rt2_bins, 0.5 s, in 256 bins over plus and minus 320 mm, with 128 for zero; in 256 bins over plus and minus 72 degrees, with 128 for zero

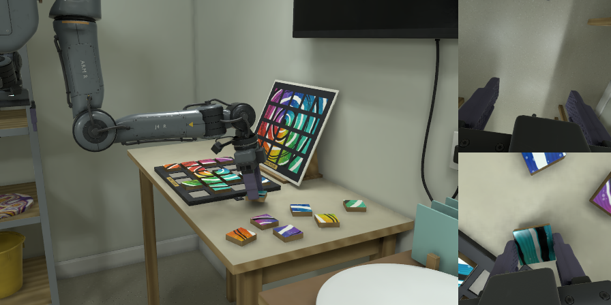R -65 -650 838, -13 -16 -98, -77 64 0, 49. L 457 -78 967, 0 0 -100, 0 -100 0, 94. Base. Camera -1032 -129 1246, 88 -40 -26, -42 -91 -1

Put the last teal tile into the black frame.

0 159 127 137 128 128 177 138 128 128 128 128 128 128 0 128 128 128
